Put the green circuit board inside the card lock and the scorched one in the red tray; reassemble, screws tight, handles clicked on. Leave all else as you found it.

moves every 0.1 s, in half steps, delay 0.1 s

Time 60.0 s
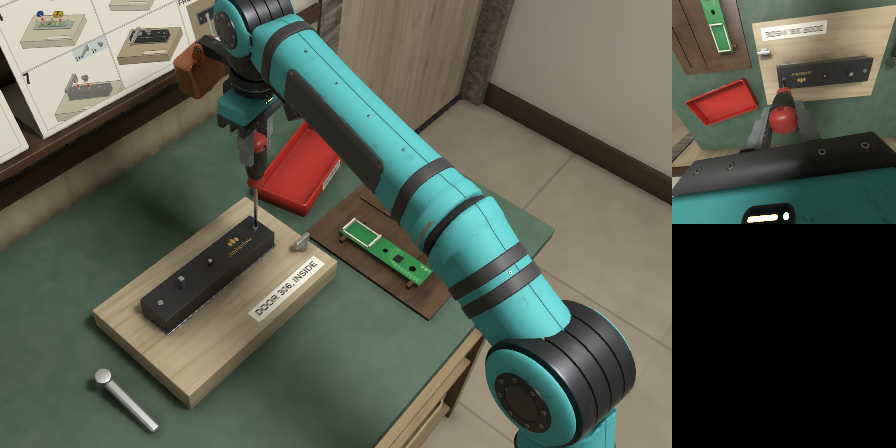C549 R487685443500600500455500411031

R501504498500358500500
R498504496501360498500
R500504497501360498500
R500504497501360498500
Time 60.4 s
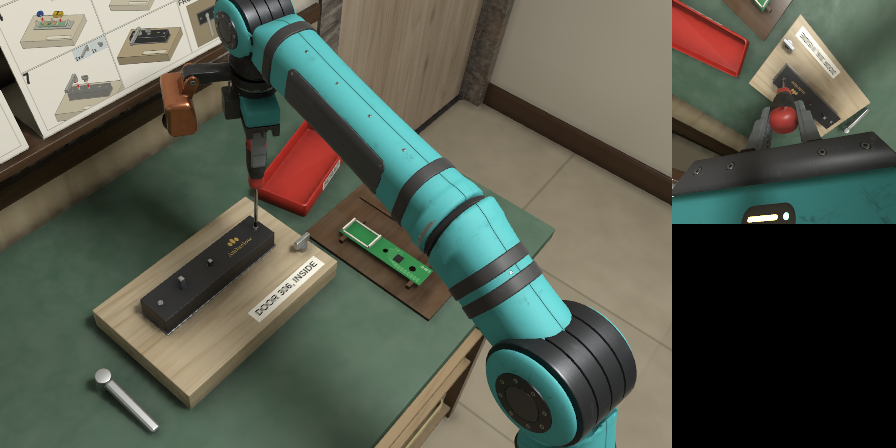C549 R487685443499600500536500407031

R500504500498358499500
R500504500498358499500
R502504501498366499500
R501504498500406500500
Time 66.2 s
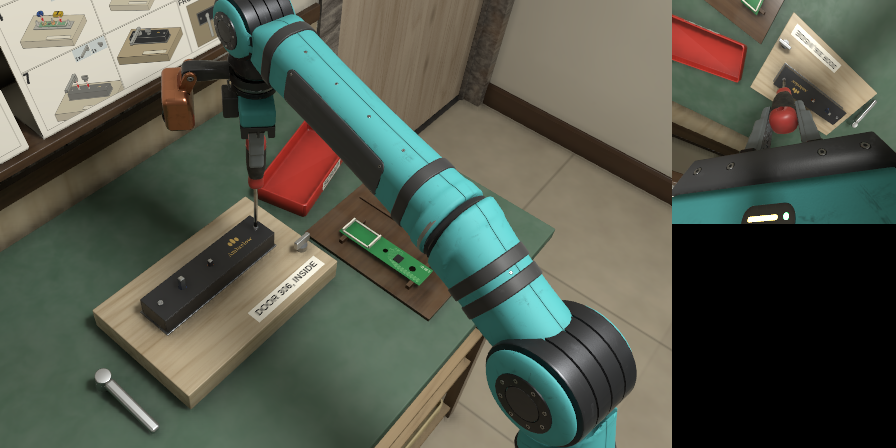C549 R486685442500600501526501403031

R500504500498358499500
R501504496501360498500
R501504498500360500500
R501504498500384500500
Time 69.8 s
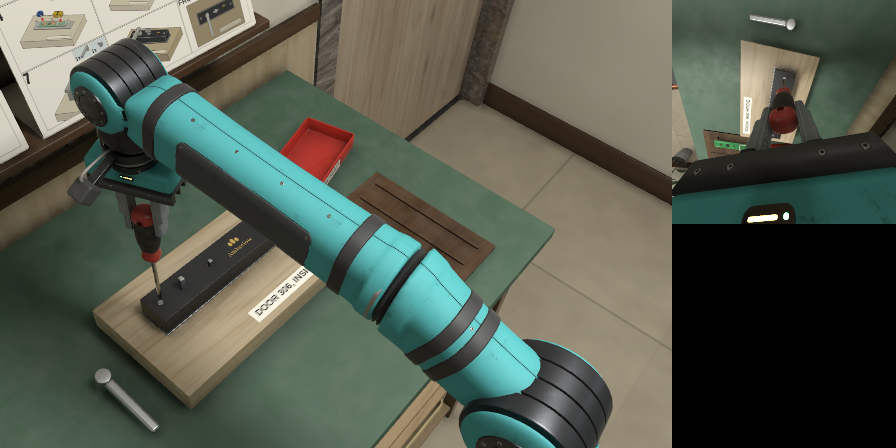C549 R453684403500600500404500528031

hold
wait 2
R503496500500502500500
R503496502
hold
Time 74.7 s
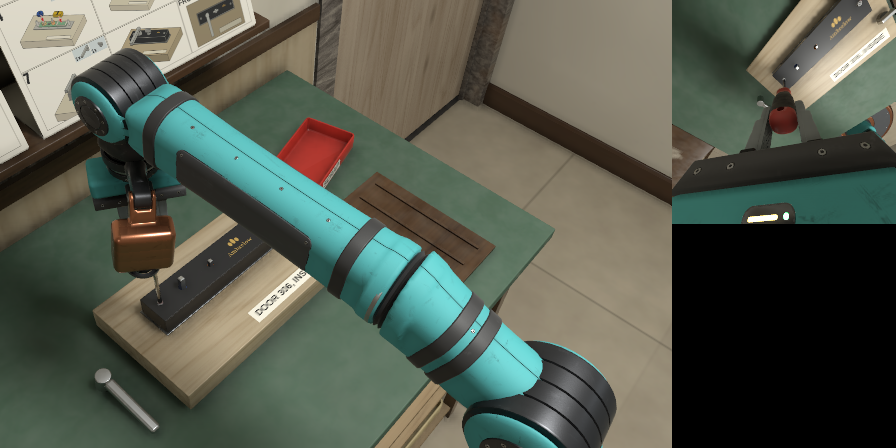C549 R453686403500600500595500530031

R503492500500624500500
R500494500500634500500
R500496500500638500500
R502496501500638500500
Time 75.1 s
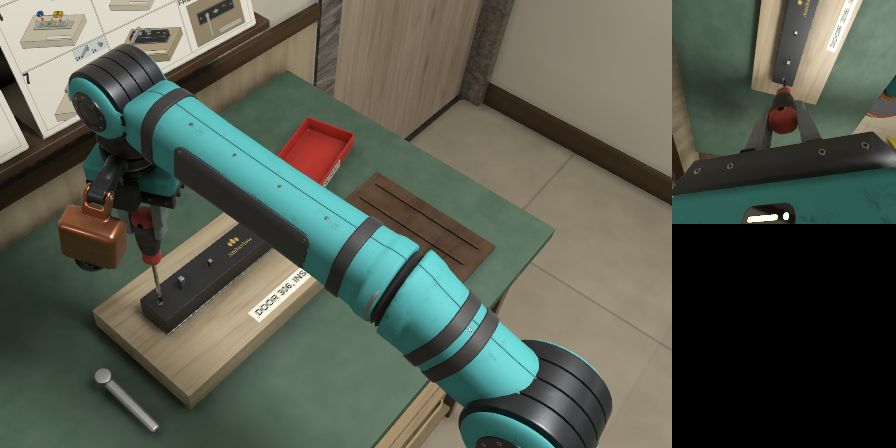C549 R453685403500600500595500469031

R504496498502638501500
R504496498502638501500
R504496498502640501500
R503498502500640500500
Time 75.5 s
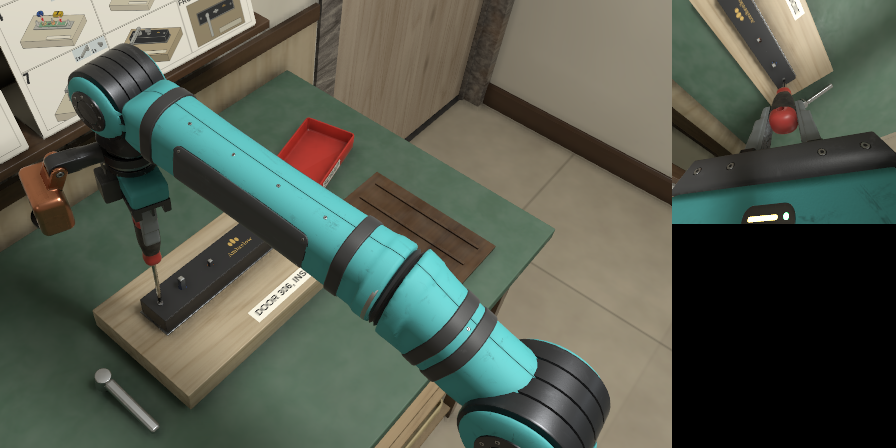C549 R453685403500600500542500409031

R503498502500640500500
R503498502500638500500
R505496496502638501500
R505496496502638501500
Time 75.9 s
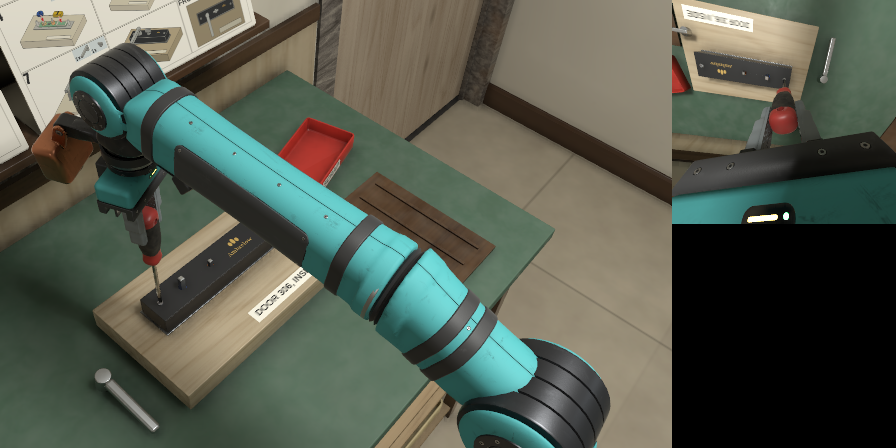C549 R453685403500600499460499408031

R504496498500638500500
R503498500500638500500
R502498501498640499500
R500496497501640498500
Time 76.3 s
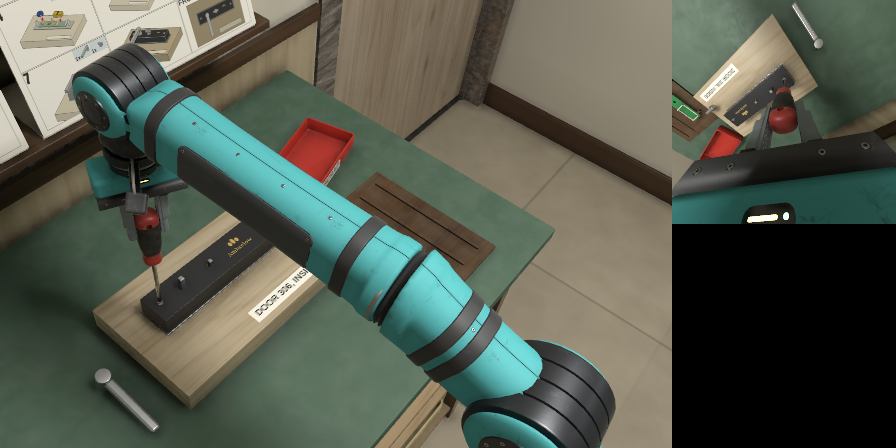C549 R453685403499600500406499467031

R501496496501640498500
R504498498500638500500
R504498498500638500500
R502496501498638499500
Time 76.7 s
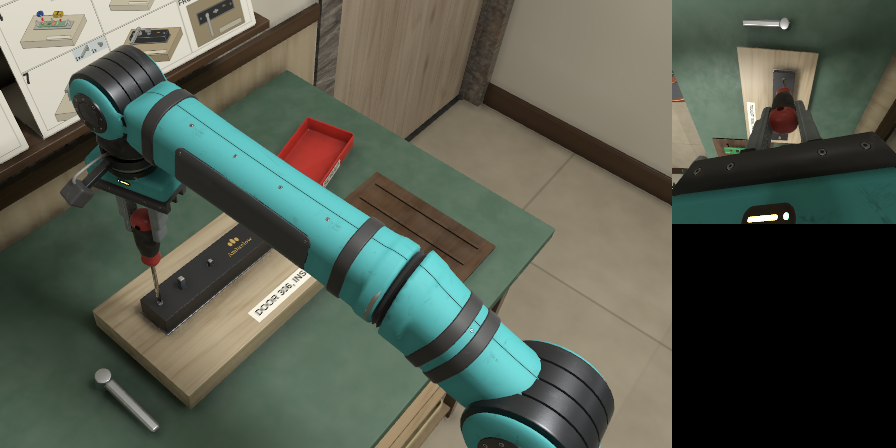C549 R453685403500600500412500548031

R500496500498638499500
R499498502498632499500
R501504498500594500500
R501510498500542500500
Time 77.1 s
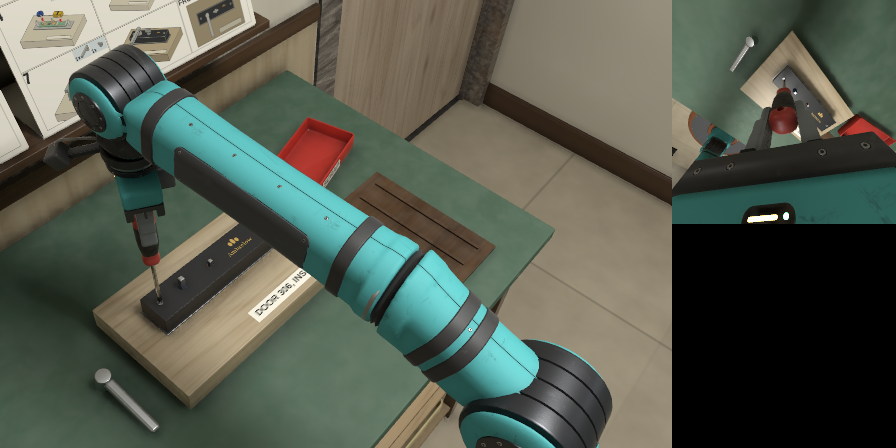C549 R453685403500600500475500597031

R502510497500468500500
R504506498500412500500
R503506500500376500500
R504504501500364500500
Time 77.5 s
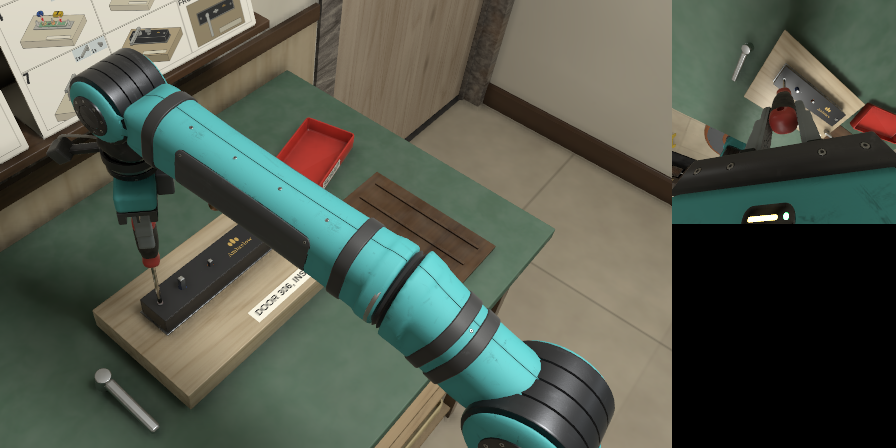C549 R453686403500600500474500597031

R504504501500360500500
R504504501500358500500
R503504500500358500500
R502504501500358500500
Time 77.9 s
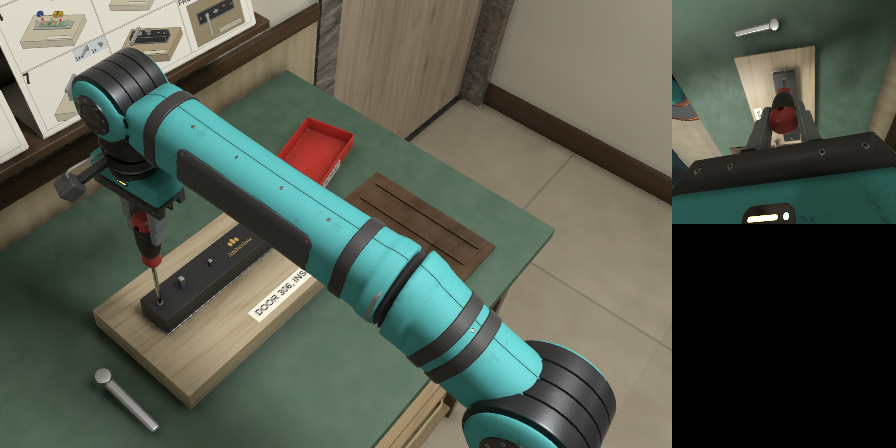C549 R453686403500600500412500548031

R502504501500360500500
R502504501500360500500
R502504501500360500500
R500504500500358500500
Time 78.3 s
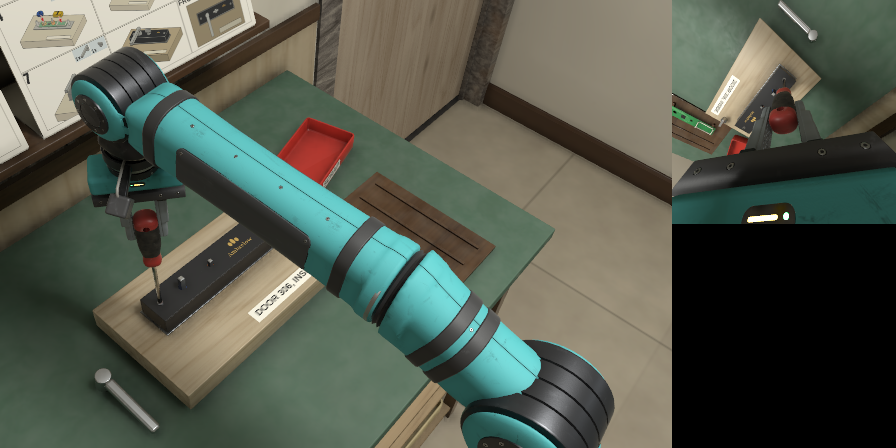C549 R453686403500600500406500467031

R501504498500358500500
R501504498500358500500
R501504498500360500500
R501504498500360500500
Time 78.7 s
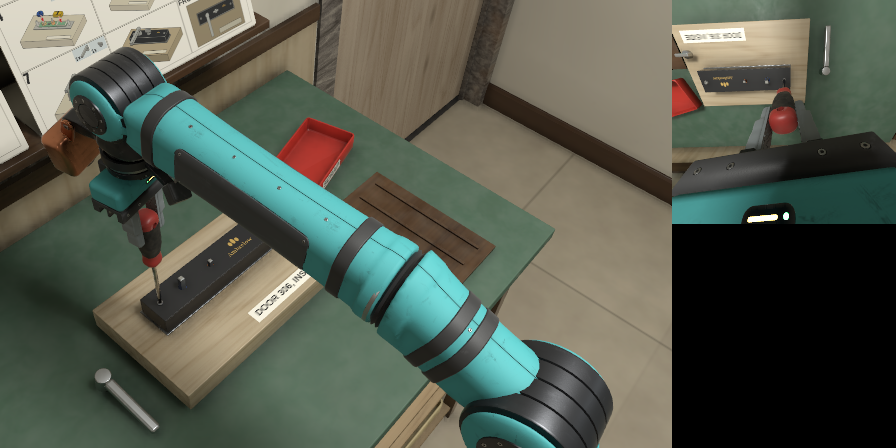C549 R453686403500600500461500408031

R502504501497358500500
R503504502497358500500
R503504502497358500500
R501504498500360500500
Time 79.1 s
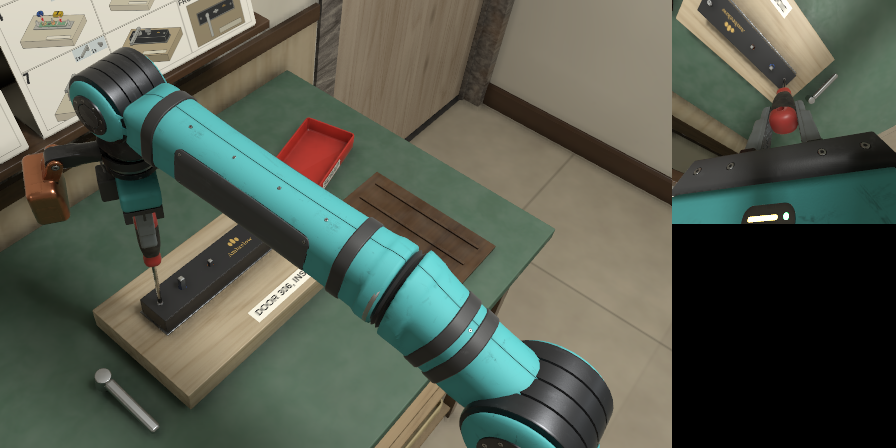C549 R453686403500600500542500409031

R501504498500360500500
R501506498500360500500
R504506498500358500500
R504506498500366500500
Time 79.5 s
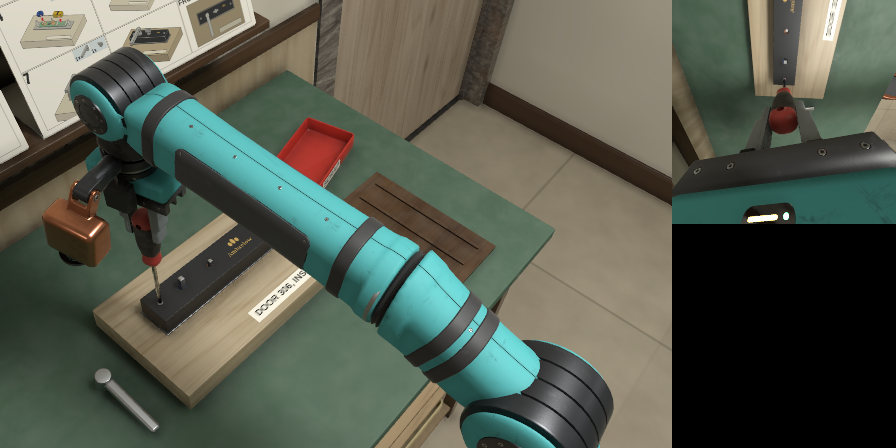C549 R453686403500600500595500469031

R503506500500404500500
hold
R498506499500482497500
hold
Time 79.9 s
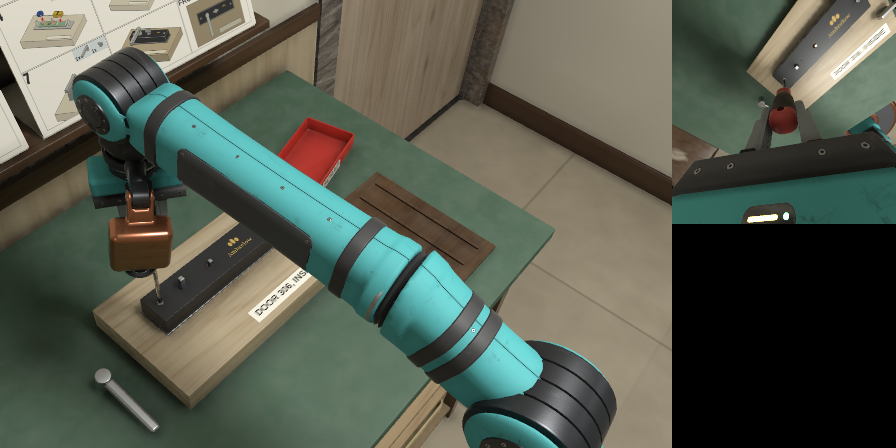C549 R453686403499600500596501529031

hold
hold
R503498500
R504490501499506502500
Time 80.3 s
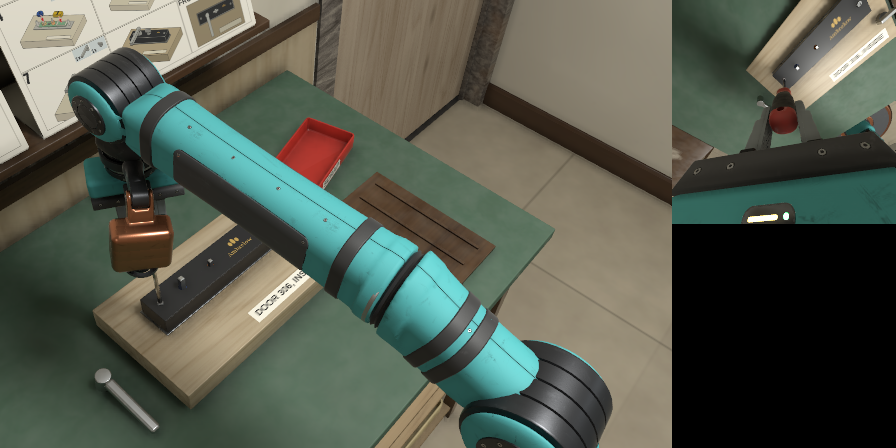C549 R453686403500600500595500531031

R503490500500546500500
R503488500500590500500
R503492500500622500500
R502496501500634500500
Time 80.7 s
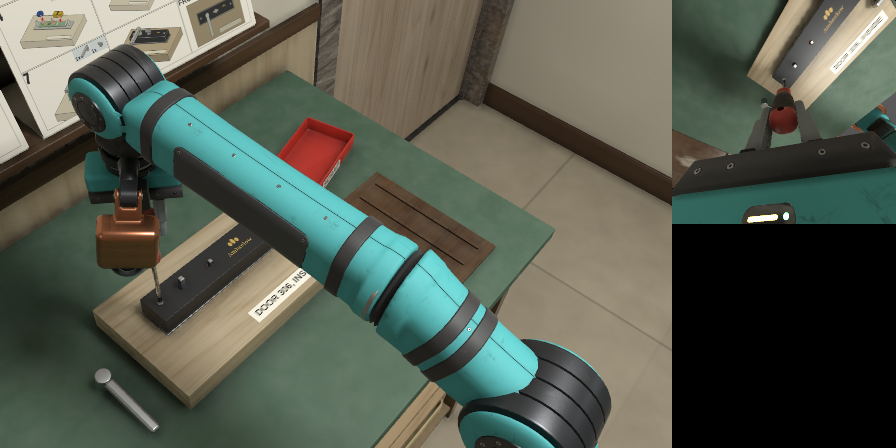C549 R453685403501600500600499509031

R504496498502638501500
R504496498502640501500
R504496498502640501500
R505496503499638502500
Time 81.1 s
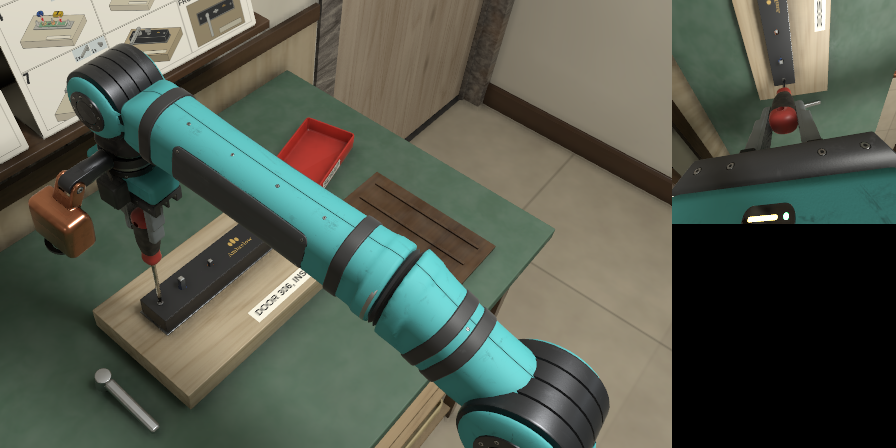C549 R453685403501600500575499434031

R500498503500638500500
R502498501500638500500
R505496496502638501500
R507496497502640501500
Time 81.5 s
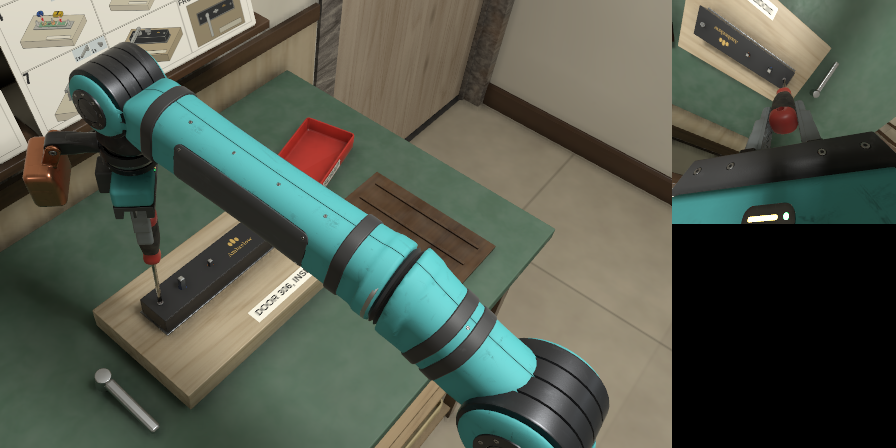C549 R453685403500600499501499400031

R507494497502640501500
R503498500500640500500
R501498498500638500500
R504498498500638500500
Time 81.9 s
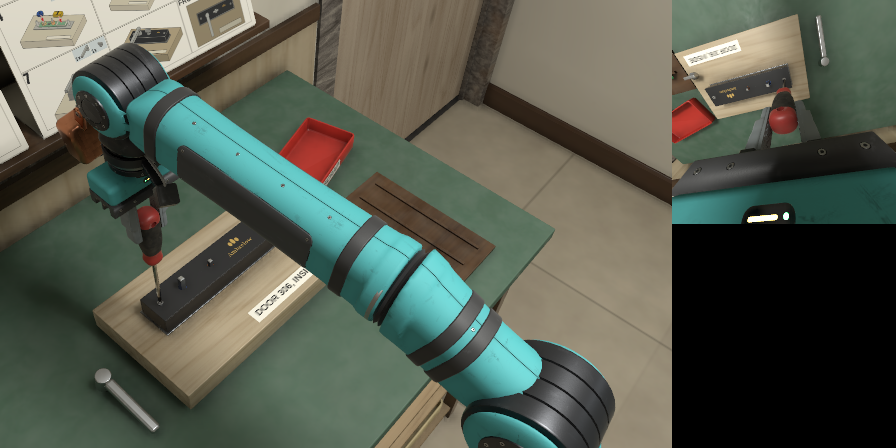C549 R453685403500600500427499432031

R504496498500638500500
R503496500498638499500
R500498500498638499500
R500498500498640499500
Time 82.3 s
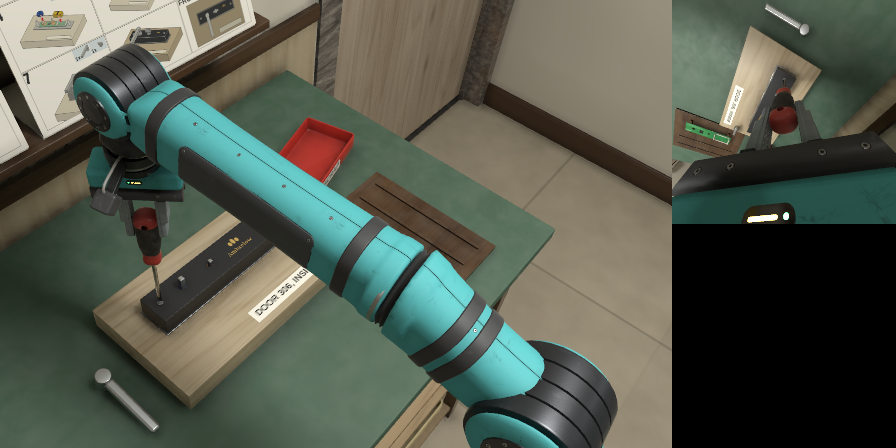C549 R454685403499600500400499508031

R498498499500640497500
R502496497500640500500
R502498497500638500500
R502498497500630500500
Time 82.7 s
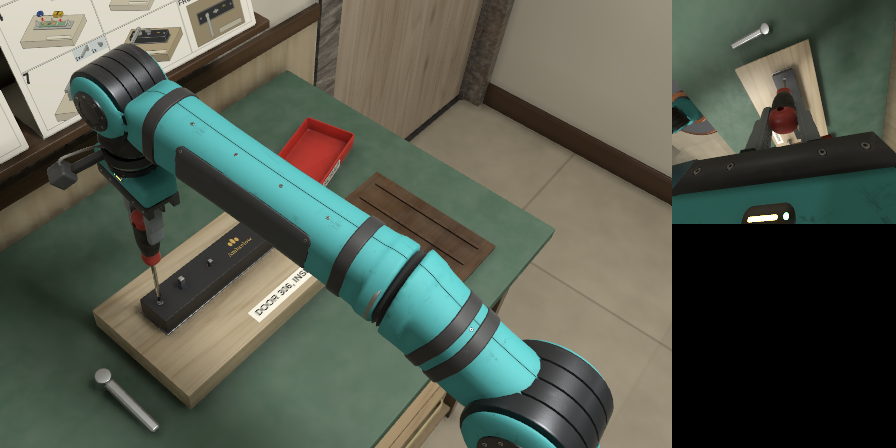C549 R453685403500600500439500579031

R502504501498592499500
R502510501498540499500
R503510500500470500500
R504506498500414500500
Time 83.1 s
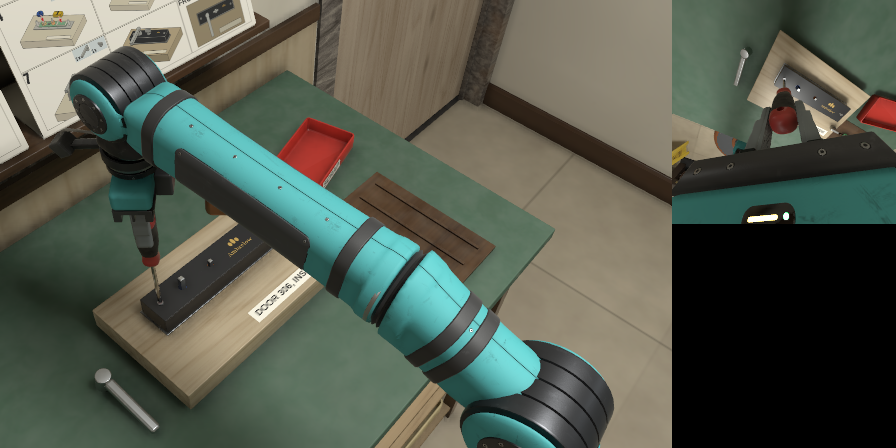C549 R453686403500600500494500600031

R503504500500378500500
R500504503498364499500
R503504500500360500500
R503504500500358500500
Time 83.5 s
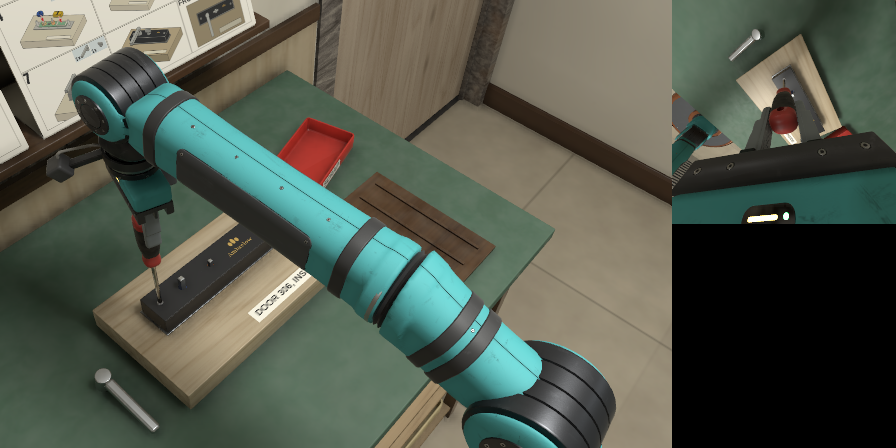C549 R453686403500600500439500579031

R504504498502358501500
R503504500500358500500
R503504500500358500500
R503504500500360500500
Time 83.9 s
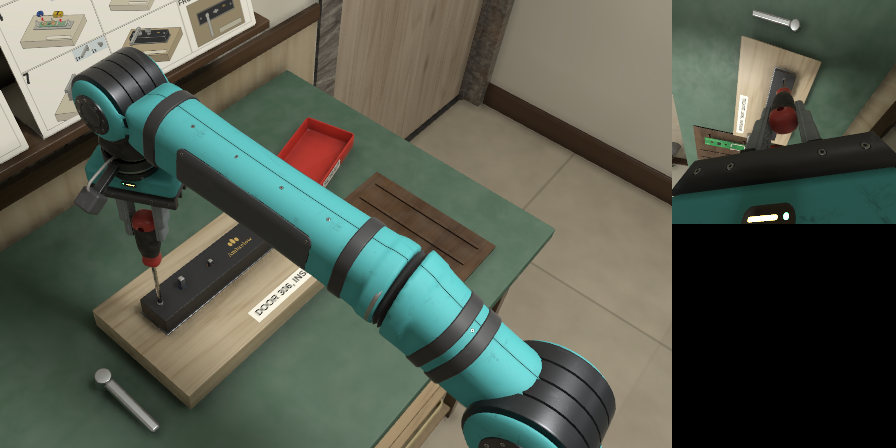C549 R453686403500600500400500508031

R503504500500360500500
R503504500500360500500
R503504500500358500500
R503504500500358500500
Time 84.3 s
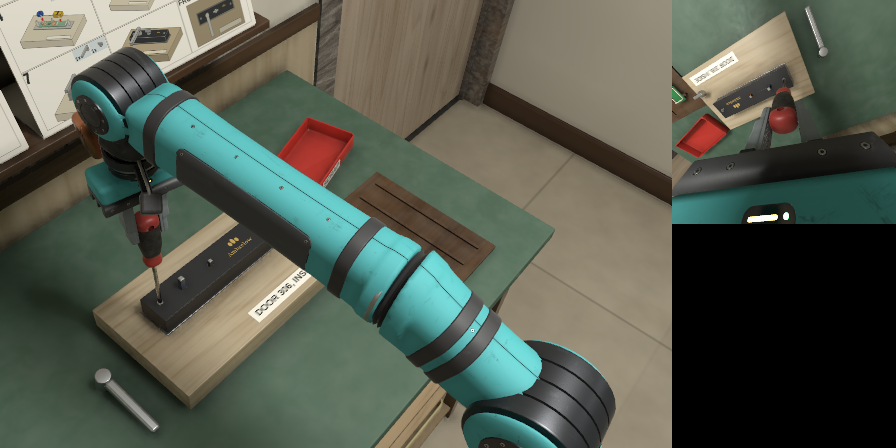C549 R453686403500600500427500432031

R503504500500358500500
R503504500500358500500
R500504503498360499500
R500504503498360499500
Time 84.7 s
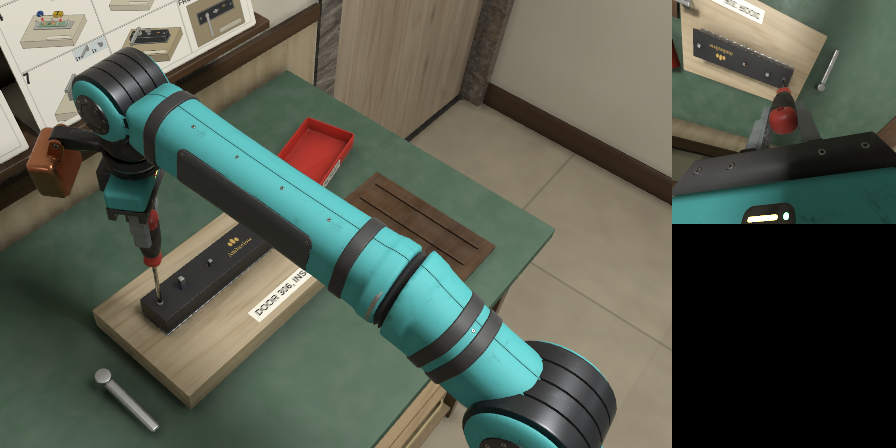C549 R453686403499600500501500400031

R500504497501360498500
R501504498500358500500
R501506498500358500500
R500506500498358499500
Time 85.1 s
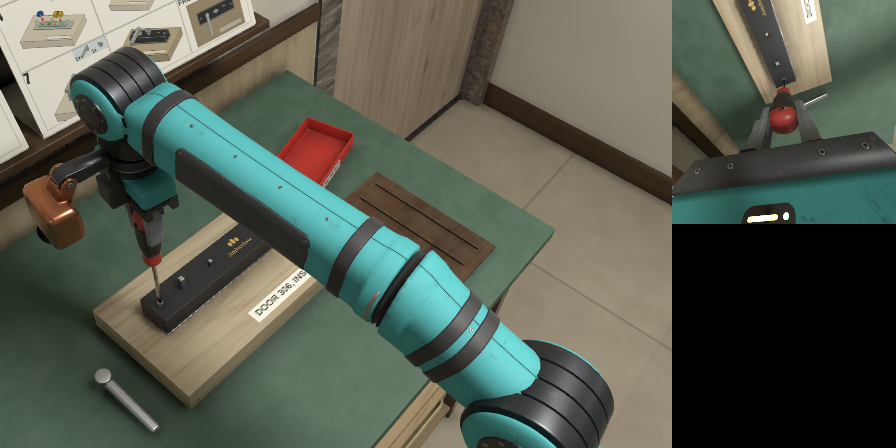C549 R453686403500600500575500433031

R503506500500360500500
R501506498500366500500
R503506500500404500500
hold
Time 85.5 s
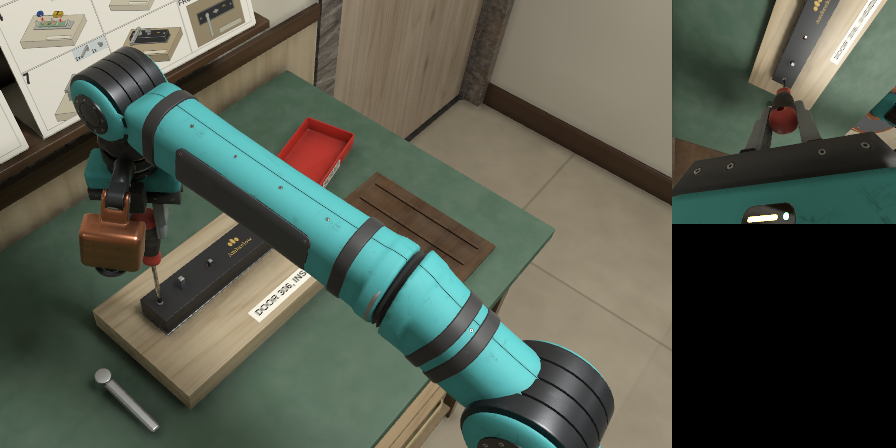C549 R453686403500600500600500509031

R501506498
hold
hold
hold
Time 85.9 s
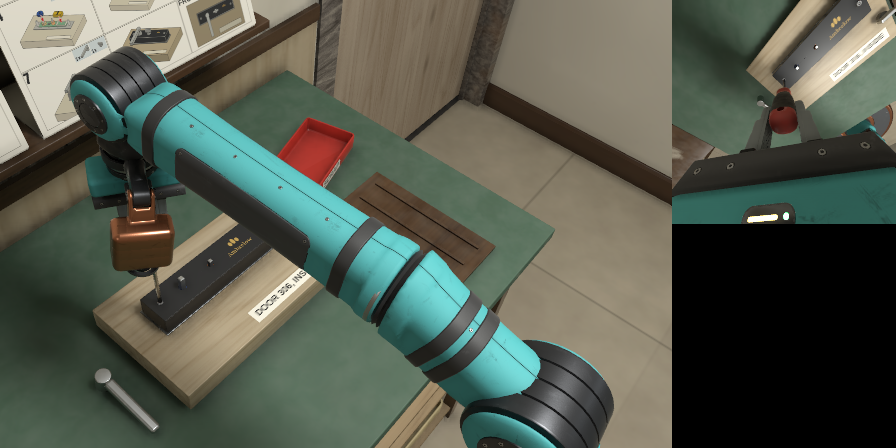C549 R453686403500600500595500531031

R503498500
R503490500500506500500
R503490500500544500500
R503490500500590500500
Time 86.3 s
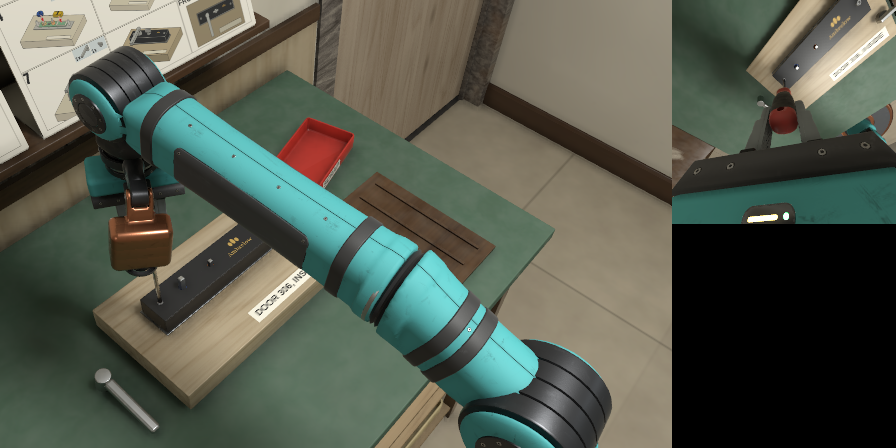C549 R453686403500600500596500528031

R503492500500622500500
R500494500500634500500
R502496497502638501500
R504496498502640501500
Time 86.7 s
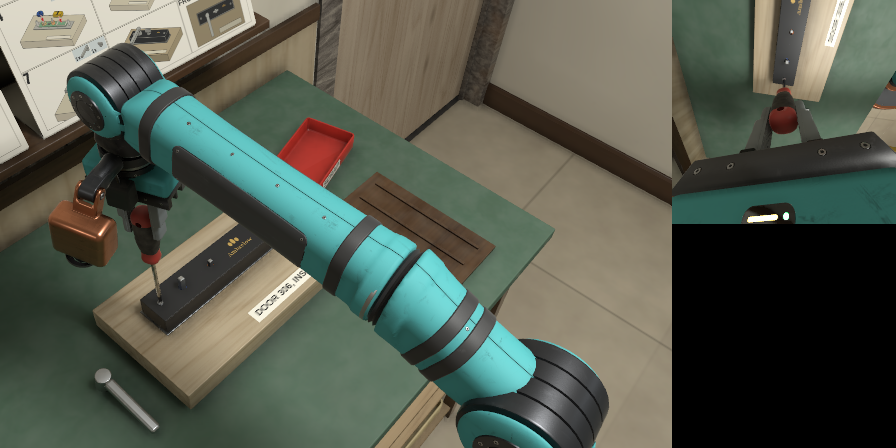C549 R453685403501600500592499460031

R507496500500640503500
R505496503499638502500
R502496501500638500500
R503496500500638500500
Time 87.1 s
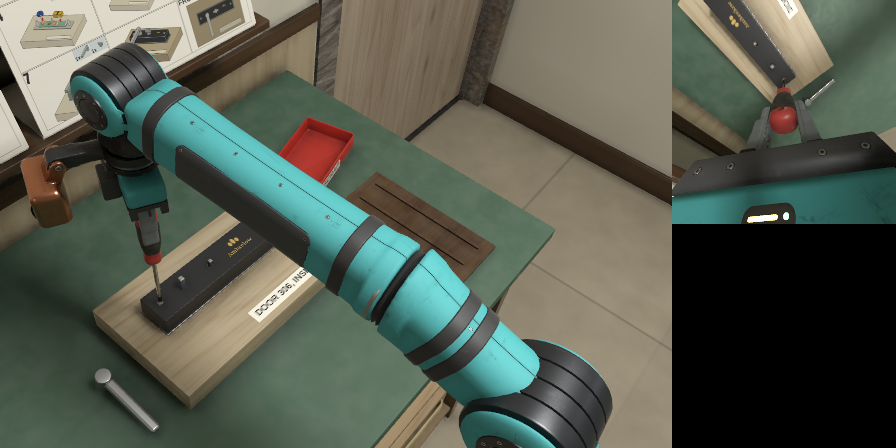C549 R453685403500600499532499405031

R503496500500638500500
R505496496502638501500
R504498501500640500500
R501498498501640498500
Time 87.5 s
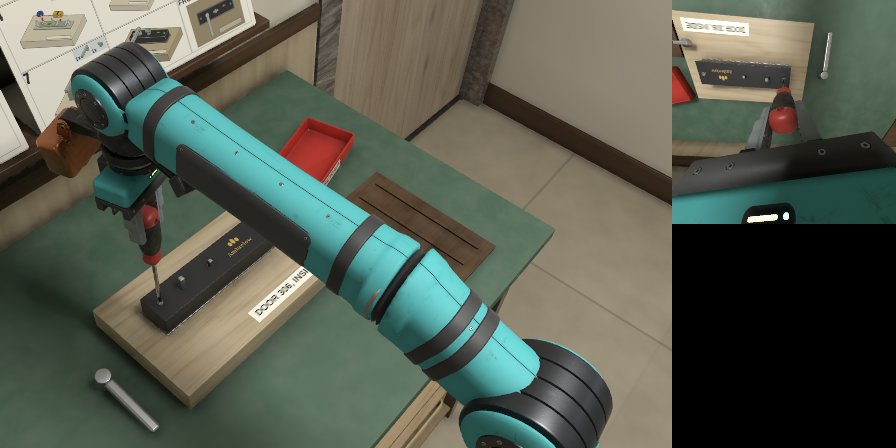C549 R453685403500600499452499412031

R503498500500640500500
R500496497501638498500
R504496498500638500500
R504496498500638500500
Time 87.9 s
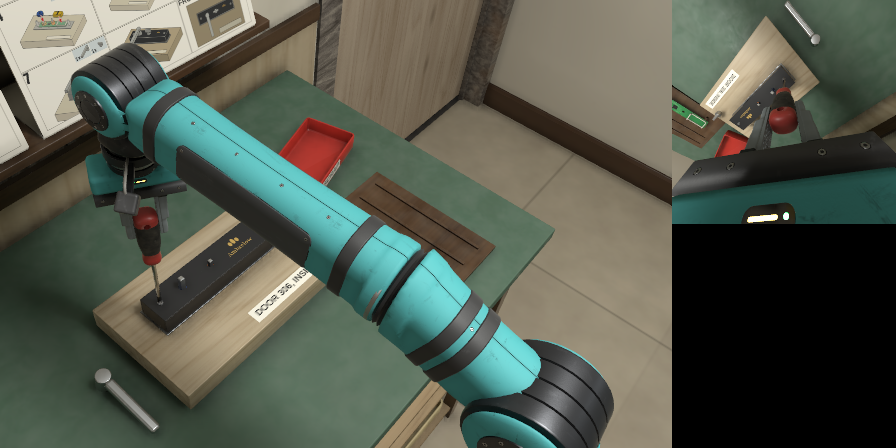C549 R453685403500600500403500477031

R504498498500638500500
R502496497500640500500
R500498500498640499500
R500498500498640499500
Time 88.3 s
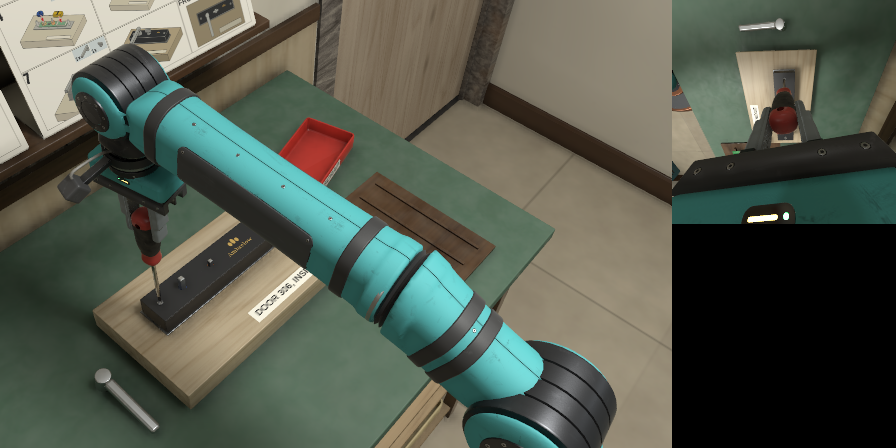C549 R453685403499600500417499556031

R502498501498638499500
R502498497500630500500
R502504497500592500500
R501510498500540500500
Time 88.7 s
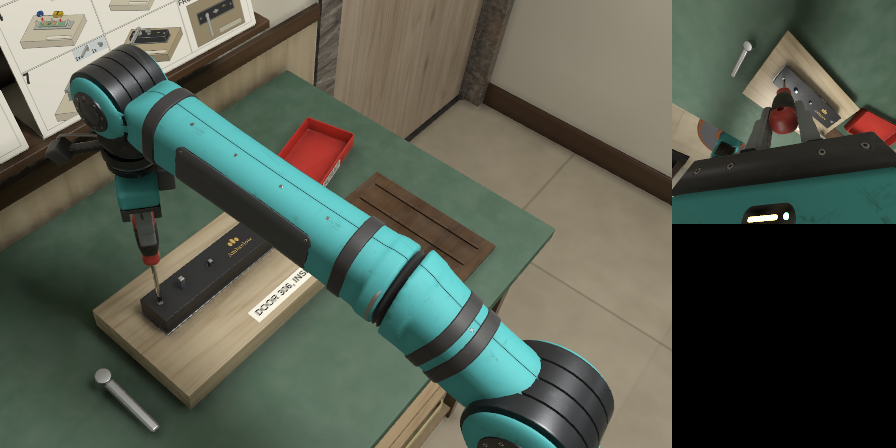C549 R453685403500600500483500599031

R500510503498470499500
R502506501498412499500
R502506501498376499500
R503504500500364500500
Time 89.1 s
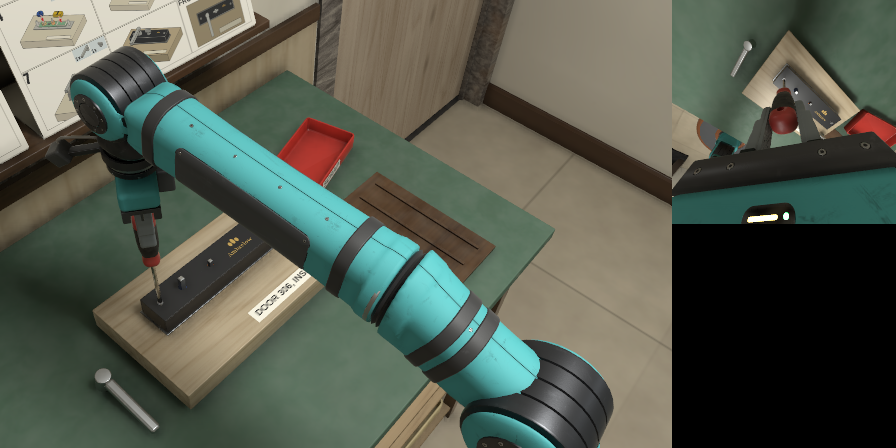C549 R453686403500600500465500594031

R503504500500360500500
R503504500500360500500
R503504500500358500500
R503504500500360500500
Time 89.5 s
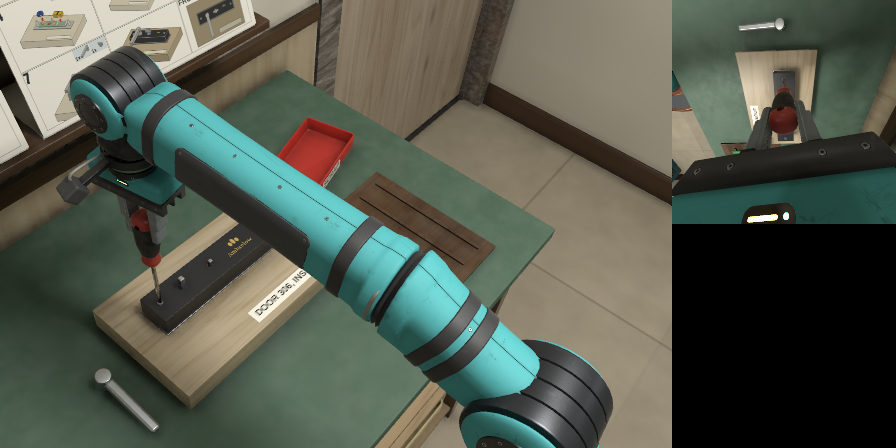C549 R453686403500600500408500538031

R501504498500358500500
R501504498500360500500
R501504498500358500500
R504504501499358502500
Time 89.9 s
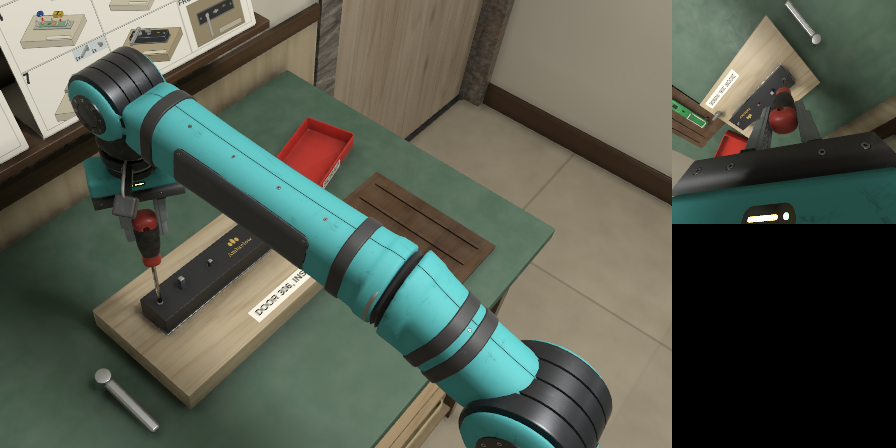C549 R453686403501600500409501457031

R504504501499358502500
R504504501499360502500
R503504500500360500500
R503504500500360500500
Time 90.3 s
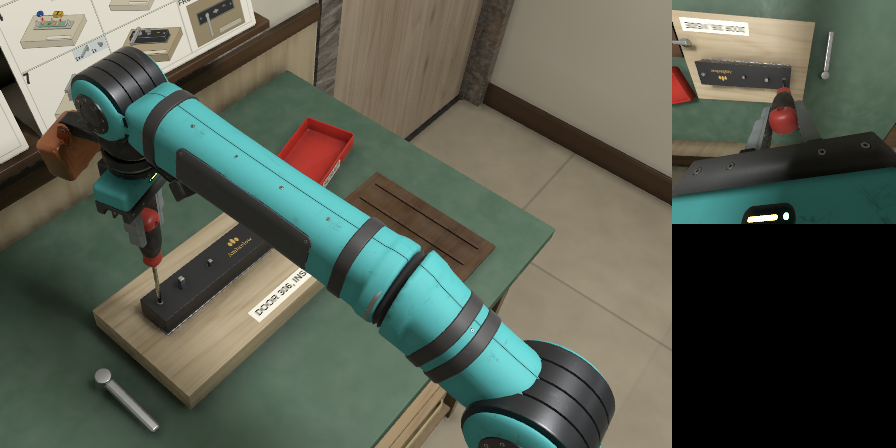C549 R453686403500600500471500404031

R503504500500358500500
R499504502498358499500
R499506502498358499500
R499506502498360499500
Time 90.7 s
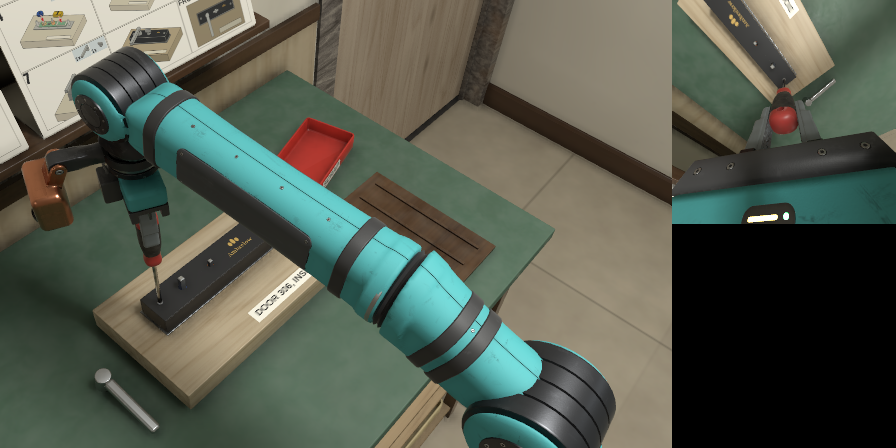C549 R453686403500600500551500414031

R501506498500360500500
R501506498500358500500
R501506498500358500500
R502506497500366500500
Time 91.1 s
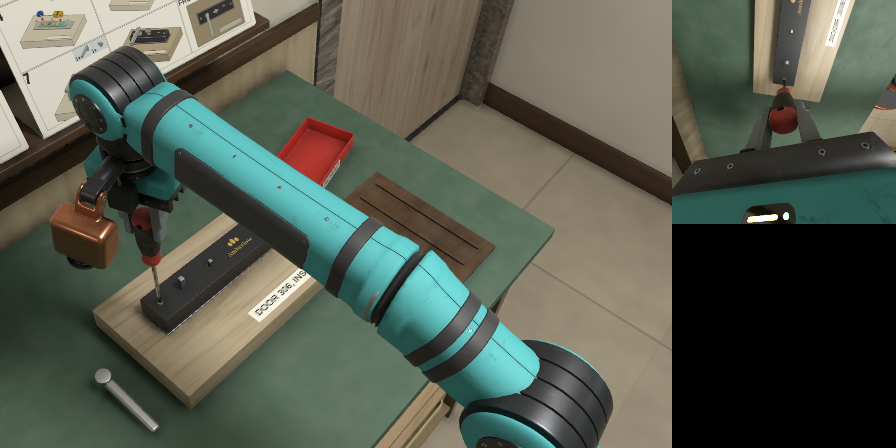C549 R453686403500600500598500480031

R502506497500406500500
R504506498500450500500
hold
hold
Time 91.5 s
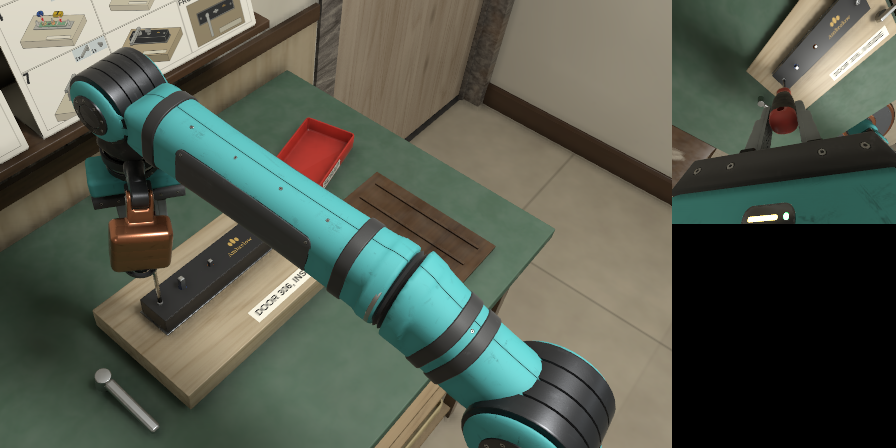C549 R453686403500600500595500530031

hold
R501506498
R501502498
R501494498
R502490501498524499500
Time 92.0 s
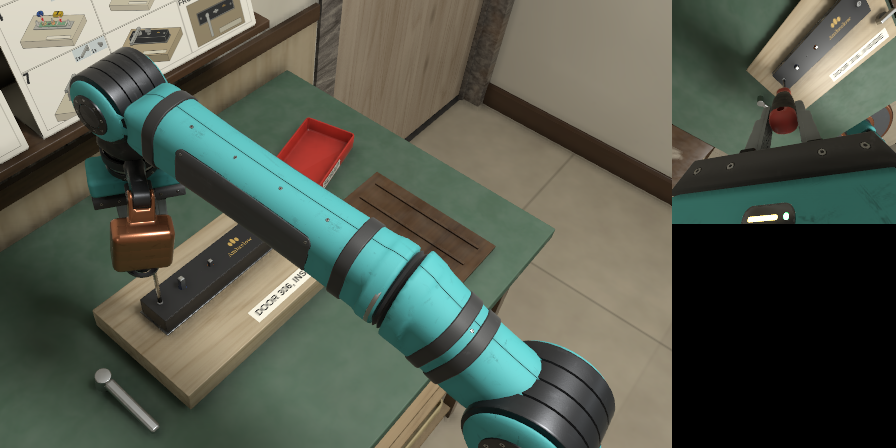C549 R453686403500600500595500531031

R504488501499568502500
R504490501499608502500
R503494500500630500500
R503496500500636500500
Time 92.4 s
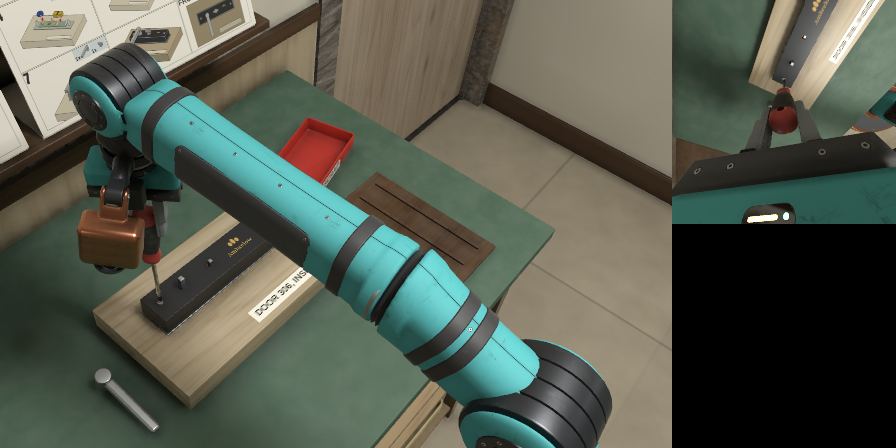C549 R453685403500600500599500489031

R502498501500638500500
R504496498502638501500
R503496500500640500500
R503496500500640500500
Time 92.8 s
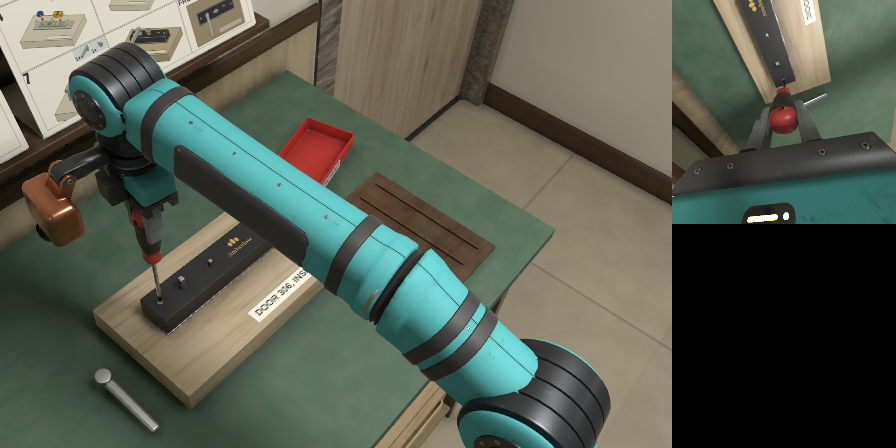C549 R453685403500600500560500420031

R502496501500638500500
R504496498502638501500
R505496496502638501500
R506496499500640500500
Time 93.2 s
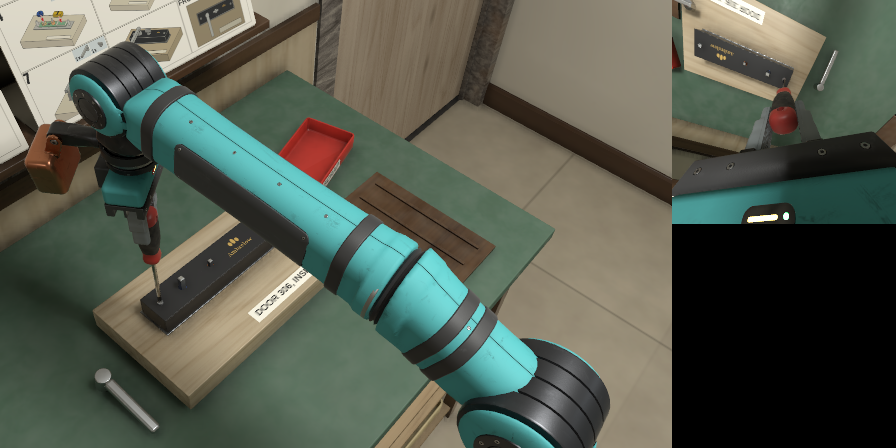C549 R453685403500600499481499402031

R503496500500640500500
R498498499501638498500
R500498497501638498500
R501496498501638498500
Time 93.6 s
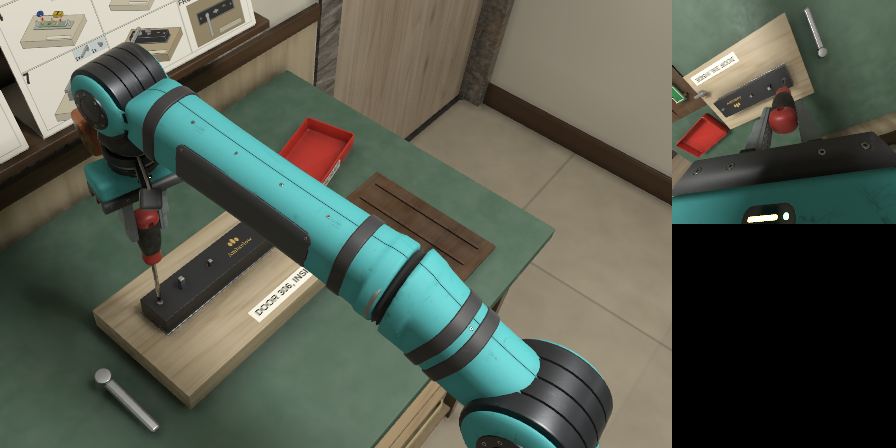C549 R453685403500600500415500448031

R503496500500638500500
R503496500500638500500
R503498500500640500500
R504498498500640500500
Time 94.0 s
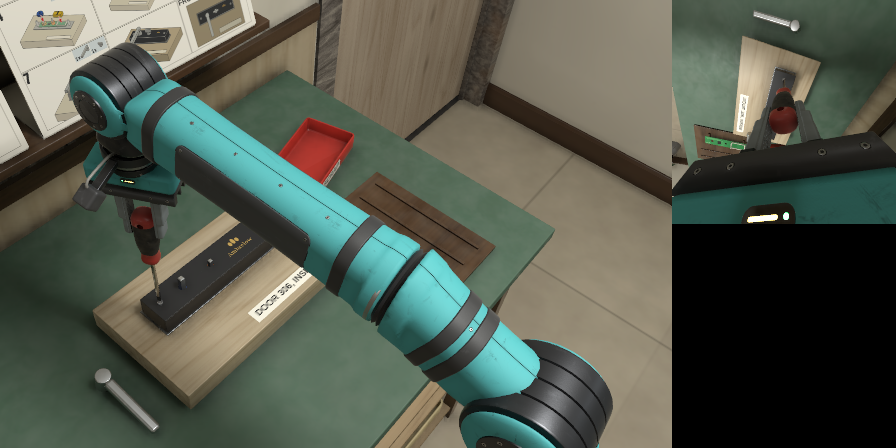C549 R453685403500600500404500528031

R504498498500640500500
R502496497500638500500
R500496500498638499500
R499502502498614499500
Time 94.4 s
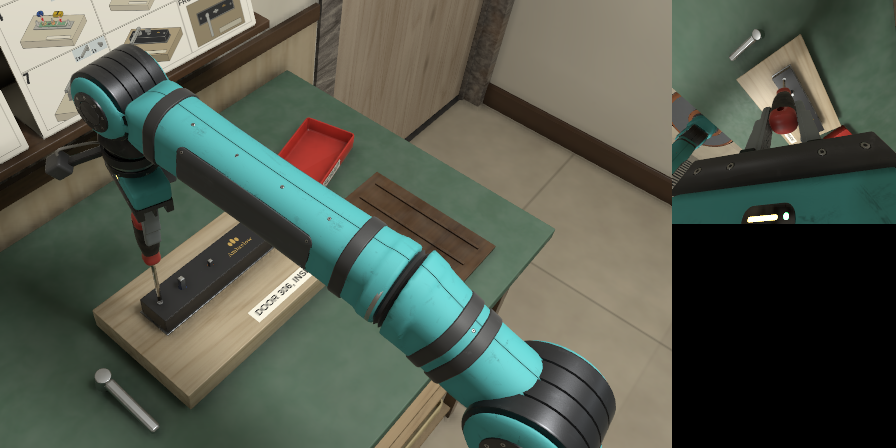C549 R453685403500600500456499590031

R500510503498570499500
R503510500500504500500
R503506500500438500500
R503506500500392500500
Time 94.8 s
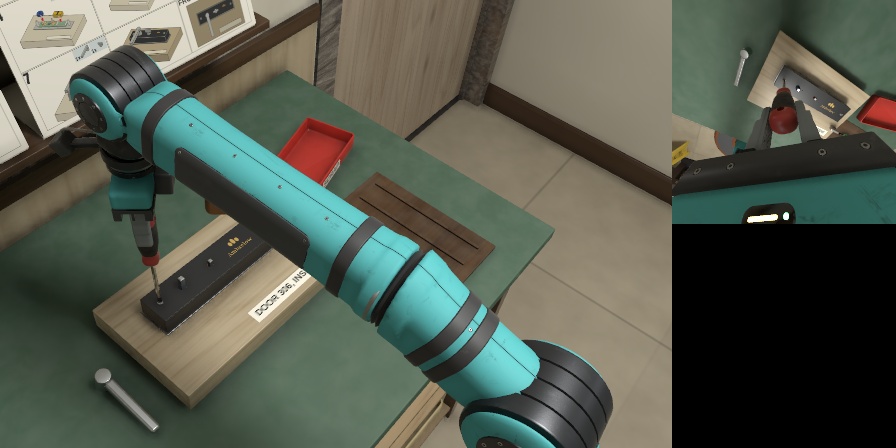C549 R453685403500600500489500599031

R503504500500368500500
R503504500500360500500
R503504500500358500500
R503504500500360500500
